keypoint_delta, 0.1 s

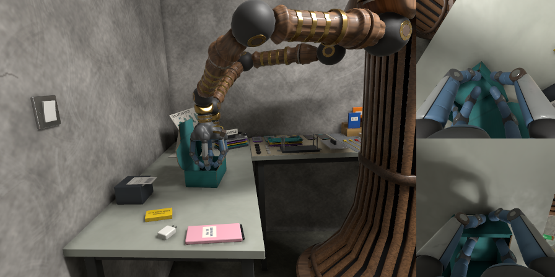R 10 393 1250, 0 100 0, 53 0 -85, 16, tips 0 -13 178, 23 0 177, -1 23 178, -22 1 178. L -23 332 1034, 0 100 0, -13 0 -99, 36, tips 0 28 179, 27 0 179, 1 -28 179, -28 0 179. Base. Camera 1236, -2 21 98, 100 8 0

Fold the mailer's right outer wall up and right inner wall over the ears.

R500501500509501487493501514t500520486i471500481m502469480r532499479 L500500500t500500501i500500500m500500500r500500500 B500500500
